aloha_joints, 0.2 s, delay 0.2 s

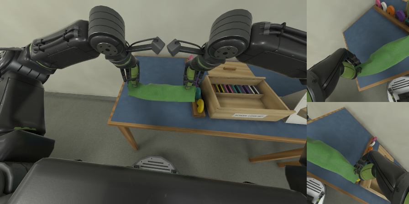R joints 101 38 -78 122 79 -97 79, 405 -91 218, -15 -2 -99, 99 6 -15, 1, tips 16 41 123, 21 57 126, 4 56 125, -13 52 122, -27 53 109. L joints 93 38 -68 126 77 -108 86, 390 119 219, -15 -2 -99, -99 -7 15, 2, tips 16 -40 122, 20 -57 125, 4 -57 124, -13 -54 122, -27 -55 109. Torso joints 354. Base. Camera 95 14 513, 59 6 -81, 11 -99 0
[1.625, 0.668, -1.178, 2.204, 1.344, -1.887, 1.502, 0.02, 0.016, -0.040, 0.122, 0.020, -0.057, 0.125, 0.004, -0.057, 0.124, -0.013, -0.054, 0.122, -0.027, -0.055, 0.109, 1.757, 0.662, -1.356, 2.138, 1.375, -1.696, 1.374, 0.01, 0.016, 0.041, 0.123, 0.021, 0.057, 0.126, 0.004, 0.056, 0.125, -0.013, 0.052, 0.122, -0.027, 0.053, 0.109, 0.354, 0.000, 0.000, 0.000]

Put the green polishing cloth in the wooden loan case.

[1.625, 0.666, -1.179, 2.202, 1.343, -1.888, 1.502, 0.00, 0.017, -0.052, 0.118, 0.021, -0.049, 0.122, 0.004, -0.055, 0.123, -0.013, -0.054, 0.122, -0.027, -0.055, 0.109, 1.754, 0.667, -1.354, 2.138, 1.376, -1.692, 1.370, 0.00, 0.017, 0.056, 0.117, 0.020, 0.046, 0.121, 0.005, 0.052, 0.123, -0.012, 0.051, 0.122, -0.027, 0.053, 0.109, 0.354, 0.009, -0.071, -0.001]
